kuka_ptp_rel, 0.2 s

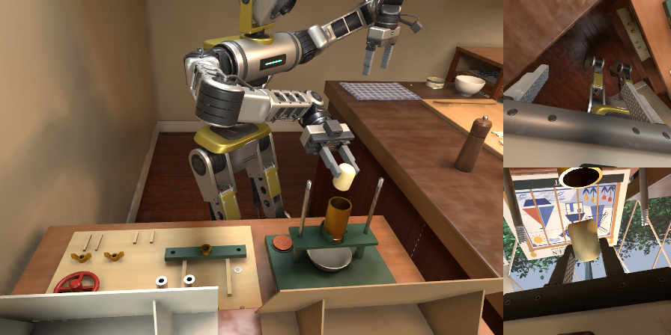R joints 98 36 -108 126 -155 108 109, 498 -190 304, 84 -42 -35, 42 90 -7, 37. L joints 137 63 -103 119 -57 105 -122, 318 256 411, 0 0 -100, 0 -100 0, 110. Torso joints 430. Base. Camera 775 -802 703, -57 63 -54, 72 69 5

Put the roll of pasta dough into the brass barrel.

R: PTP_REL {A1 -1.26, A2 -5.60, A3 -6.69, A4 -3.44, A5 -3.47, A6 3.72, A7 10.11}
R: GRIP(35.4)
L: PTP_REL {A1 0.08, A2 0.01, A3 0.04, A4 -0.05, A5 0.07, A6 0.09, A7 -0.02}
